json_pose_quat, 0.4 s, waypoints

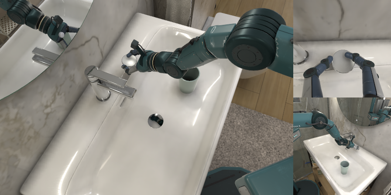R 636 281 159, 69 50 -52, 64 -76 12, 37, tips 0 -28 122, 10 12 120, -10 34 123. Camera 147 346 798, 45 -10 -89, -34 -94 -7
{"arm": {"position": [0.636, 0.281, 0.159], "rotation": [0.119, -0.809, -0.327, -0.473], "gripper": 0.037, "thumb": [0.000, -0.028, 0.122], "index": [0.010, 0.012, 0.120], "middle": [-0.010, 0.034, 0.123]}}

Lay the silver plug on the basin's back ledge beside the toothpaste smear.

{"arm": {"position": [0.668, 0.314, 0.129], "rotation": [0.120, -0.808, -0.325, -0.477], "gripper": 0.022, "thumb": [0.000, -0.015, 0.119], "middle": [-0.010, 0.012, 0.119]}}
